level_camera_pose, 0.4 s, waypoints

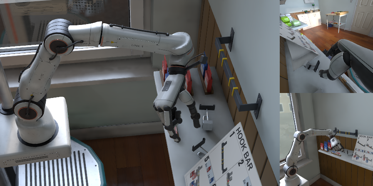R 146 1179 952, 41 77 -48, -75 -1 -66, 47, tips 22 20 176, 22 114 178, 9 62 106, -14 57 94, -30 56 85. Base. Camera 2085, -1 72 69, 100 1 0
R537795488541577452425499434047t500500500i500500500m500500500r500500500l500500500 B500500500

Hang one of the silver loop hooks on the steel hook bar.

R541795487542577452425500434047
